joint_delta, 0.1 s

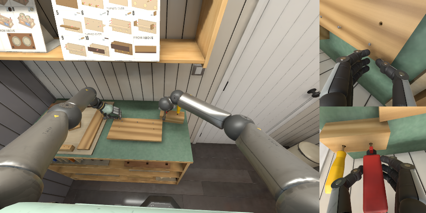R joints 61 12 -74 71 -49 -59 31, 718 -26 1014, 63 -7 -77, 10 99 0, 35, tips 0 -27 144, 23 26 147, 0 26 147, -23 25 147. L joints 71 25 -113 16 -50 51 24, 675 348 927, 12 -48 -87, -22 84 -50, 12, tips 0 16 145, 23 -15 146, 0 -14 146, -23 -14 146. Torso joints 914. Base. Head 2 47. Camera 135 4 1641, 68 3 -73, 4 -100 0

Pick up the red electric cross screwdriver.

R507498525511457487518485t500541478i500476491m500474491r500477492 L496499496499508503506510t500509503i500500500m500500500r500500500 B500500500 E499500
